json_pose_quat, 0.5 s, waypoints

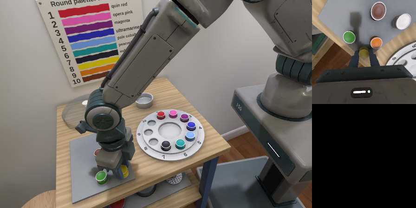R 610 108 853, 1 0 -100, -41 -91 -1, 29. Base. Camera 531 412 1317, -8 -78 -63, -99 15 -6
{"arm": {"position": [0.610, 0.108, 0.853], "rotation": [0.003, -0.978, 0.208, -0.004], "gripper": 0.029}, "base": [0.000, 0.000, 0.000]}

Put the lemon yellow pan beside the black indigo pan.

{"arm": {"position": [0.592, 0.091, 0.894], "rotation": [0.001, -0.988, 0.151, -0.004], "gripper": 0.026}, "base": [0.000, 0.000, 0.001]}
